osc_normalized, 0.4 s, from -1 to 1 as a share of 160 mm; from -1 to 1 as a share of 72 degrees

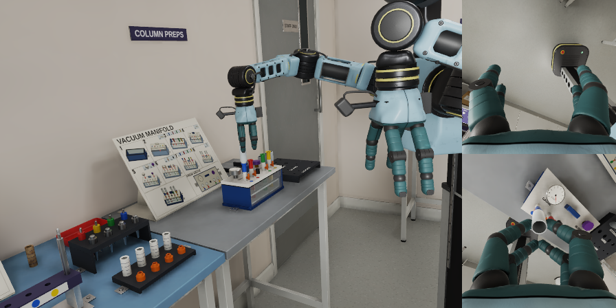R 530 -148 202, -1 -4 -100, 9 -99 4, 15, tips 19 -15 131, 19 16 131, -19 5 127, -19 -7 128. L 291 418 265, 0 0 -100, 0 -100 0, 112, tips 19 66 131, 19 -66 131, -19 -66 131, -19 66 131. Base. Camera 510 972 451, 7 -97 -23, -99 -5 -9

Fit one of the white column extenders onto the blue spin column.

[-0.001, -0.002, 0.008, 0.000, 0.000, 0.000, 0.53, 0.000, -0.120, 0.035, 0.000, 0.181, 0.066, 0.000, 0.108, 0.035, 0.000, -0.106, 0.035, 0.000, 0.000, 0.000, 0.000, 0.000, 0.000, -1.00, 0.000, 0.000, 0.000, 0.000, 0.000, 0.000, 0.000, 0.000, 0.000, 0.000, 0.000, 0.000, 0.000, 0.000, 0.000]
